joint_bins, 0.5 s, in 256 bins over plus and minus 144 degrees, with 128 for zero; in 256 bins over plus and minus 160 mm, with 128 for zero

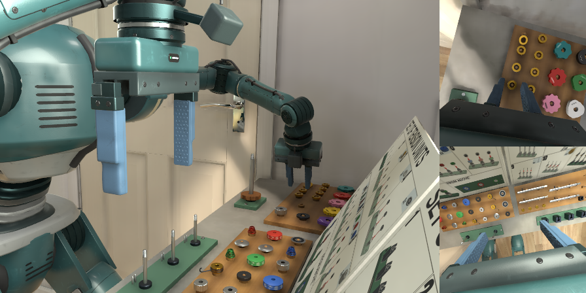R joints 89 43 -62 115 -78 115 -105, 379 -174 235, 0 0 -100, 0 -100 0, 110. L joints 105 76 -119 108 70 -88 -56, 398 473 53, -1 39 -92, 100 0 -1, 34. Torso joints 323. Base. Camera 589 -485 326, -40 90 -19, 91 41 2

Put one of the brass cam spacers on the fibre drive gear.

128 128 128 128 128 128 128 255 126 127 127 127 127 130 129 79 128 128 128 128
